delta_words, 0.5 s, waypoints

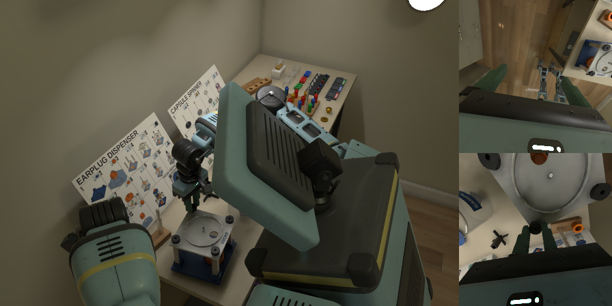R -110 887 830, 1 100 0, -60 0 -80, 24. L -199 692 416, 0 100 1, 42 -1 91, 110. Base. Camera 1048, 0 63 78, 100 -1 0

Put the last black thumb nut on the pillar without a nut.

R down 3 tipaway 0 close 10 L right 0 B500500500
